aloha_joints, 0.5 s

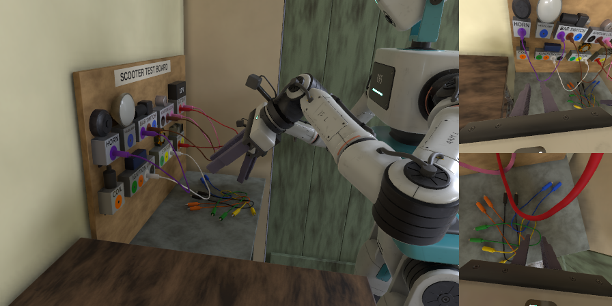R joints 22 26 -23 103 21 -99 44, 506 -275 814, 30 -10 -95, -34 -94 -1, 29. L joints 59 59 -54 132 46 -77 73, 519 194 1045, 71 -18 -68, 0 -97 25, 26. Torso joints 391. Base. Camera 372 908 1320, 15 -93 -33, -98 -17 3
[1.034, 1.027, -0.950, 2.306, 0.812, -1.343, 1.266, 0.20, 0.388, 0.458, -0.393, 1.799, 0.365, -1.730, 0.776, 0.22, 0.391, 0.000, 0.000, 0.000]

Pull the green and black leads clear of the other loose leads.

[1.034, 1.027, -0.950, 2.306, 0.812, -1.343, 1.266, 0.20, 0.330, 0.481, -0.382, 1.733, 0.354, -1.619, 0.753, 0.22, 0.391, 0.000, 0.000, 0.000]
